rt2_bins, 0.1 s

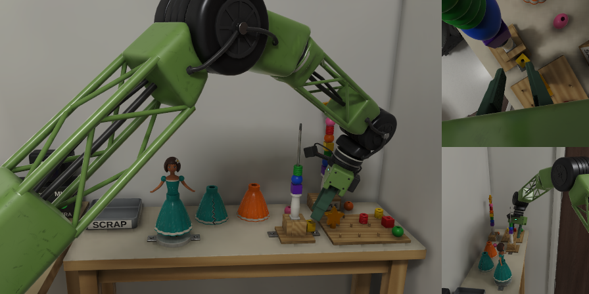R 960 -23 50, -19 33 -92, 87 49 0, 38. Base. Camera 173 -495 465, 68 68 -27, 71 -70 1

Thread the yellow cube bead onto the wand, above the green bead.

0 130 130 126 128 128 142 163 128 128 128
